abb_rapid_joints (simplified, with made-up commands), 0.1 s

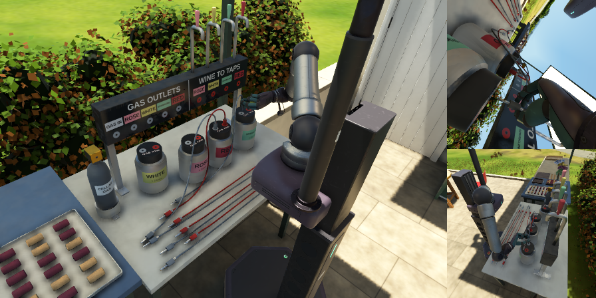R joints 50 67 -3 75 70 103 127, 530 -234 274, 90 43 -9, -43 90 0, 9, tips 14 33 124, 25 58 125, 7 56 125, -11 43 56, -22 42 51. Torso joints 771. Base. Camera -288 766 993, 53 -57 -62, -70 -71 5
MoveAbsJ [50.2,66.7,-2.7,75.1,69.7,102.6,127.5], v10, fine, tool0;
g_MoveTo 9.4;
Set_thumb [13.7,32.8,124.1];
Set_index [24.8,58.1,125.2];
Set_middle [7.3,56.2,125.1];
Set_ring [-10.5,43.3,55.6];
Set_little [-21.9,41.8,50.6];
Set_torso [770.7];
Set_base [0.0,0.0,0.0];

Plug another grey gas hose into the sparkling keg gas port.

MoveAbsJ [50.3,67.4,-2.5,74.4,70.0,103.2,128.9], v30, fine, tool0;
g_MoveTo 0.0;
Set_thumb [17.7,60.0,113.0];
Set_index [21.5,44.7,119.8];
Set_middle [5.4,43.0,118.1];
Set_ring [-10.8,43.6,55.3];
Set_little [-21.4,41.8,50.5];
Set_base [-0.1,0.0,0.0];
